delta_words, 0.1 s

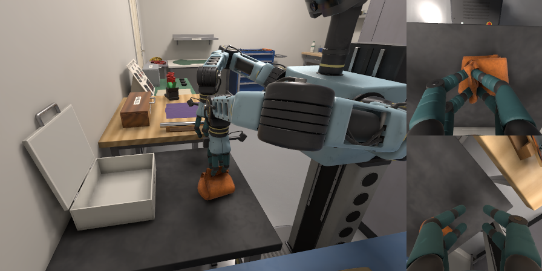R 16 358 725, 0 100 -1, 54 0 84, 28, tips 19 -22 131, 19 23 131, -19 22 131, -19 -22 131. L 49 411 563, 1 100 -1, 20 -1 -98, 2, tips 19 2 131, 19 -16 131, -19 -8 131, -19 10 132. Base. Camera 1267, 0 45 89, 100 0 0

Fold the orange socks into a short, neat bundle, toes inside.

R left 1 away 1 tipaway 0 close 1t500500500i500500500m500500500r500499500 L left 3 down 12 away 9 tipaway 0 close 2t499484491i500525488m500526485r500473484 B500500500
